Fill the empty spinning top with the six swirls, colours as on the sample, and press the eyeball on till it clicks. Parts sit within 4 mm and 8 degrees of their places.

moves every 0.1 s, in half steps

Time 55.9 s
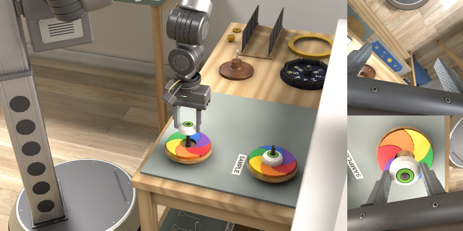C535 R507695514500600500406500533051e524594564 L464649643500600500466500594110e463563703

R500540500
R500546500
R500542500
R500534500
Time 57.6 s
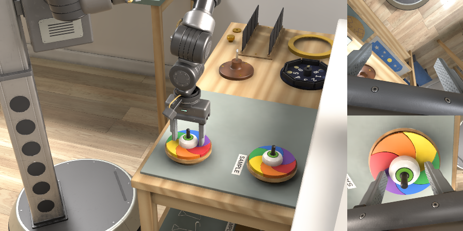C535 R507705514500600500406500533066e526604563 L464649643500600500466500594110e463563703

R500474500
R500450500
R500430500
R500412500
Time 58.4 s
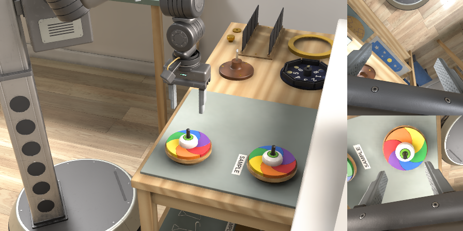C535 R507677514500600500406500533066e519580566 L464649643500600500466500594110e463563703

R500460500
R500482500
hold
R500500500
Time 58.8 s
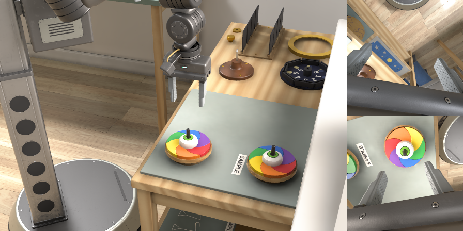C535 R507673514500600500406500533066e517575567 L464649643500600500466500594110e463563703

hold
hold
hold
hold
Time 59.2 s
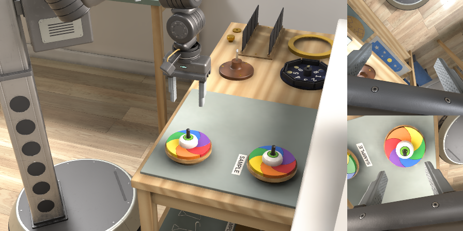C535 R507673514500600500406500533066e517575567 L464649643500600500466500594110e463563703

hold
hold
hold
hold
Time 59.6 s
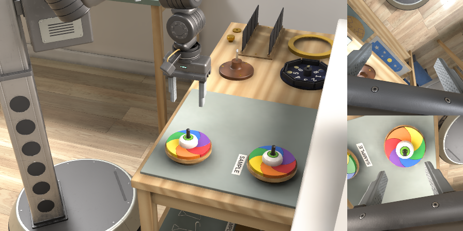C535 R507673514500600500406500533066e517575567 L464649643500600500466500594110e463563703

done
